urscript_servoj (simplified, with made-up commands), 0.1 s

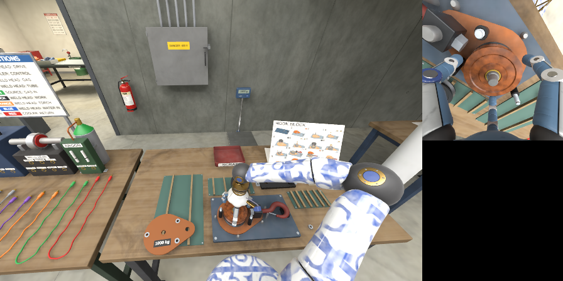R joints 56 54 80 129 -66 61 -43, 405 35 61, 0 0 -100, -29 96 0, 115, tips 0 -66 147, 57 33 147, -57 33 147. Torso joints 576. Base. Camera 27 151 743, 80 0 -60, -1 -100 0
servoj([0.9771, 0.9443, 1.3878, 2.2546, -1.1476, 1.0661, -0.7569])
rq_move(48)
set_thumb([0.000, -0.066, 0.147])
set_index([0.057, 0.033, 0.147])
set_middle([-0.057, 0.033, 0.147])
set_torso([0.576])
set_base([0.000, 0.000, 0.0000])

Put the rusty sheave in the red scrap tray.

servoj([0.9677, 0.9635, 1.3717, 2.2600, -1.1809, 1.0607, -0.7365])
set_base([0.000, 0.000, 0.0002])
